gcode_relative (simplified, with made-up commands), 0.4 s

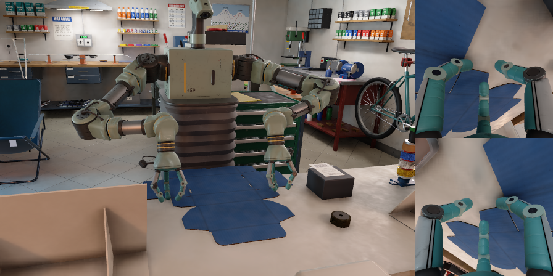R 479 -189 874, 35 1 -94, -47 86 -17, 43, tips 0 -29 146, 26 15 146, -25 14 147. L 477 210 874, 34 1 -94, 47 87 18, 41, tips 0 28 147, 25 -14 147, -24 -14 147. Base. Camera 1458 -307 1393, -92 23 -30, 24 97 2

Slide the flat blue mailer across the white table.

T1 G91 G1 X4.8 Y-2.8 Z10.9 A0.0 B0.0 C0.0 S48.7
T1 M100 (index) -0.9 -0.1 0.1
T2 G91 G1 X4.6 Y0.6 Z11.3 A0.0 B0.0 C0.0 S47.2
T2 M100 (index) -1.3 -0.5 -1.1
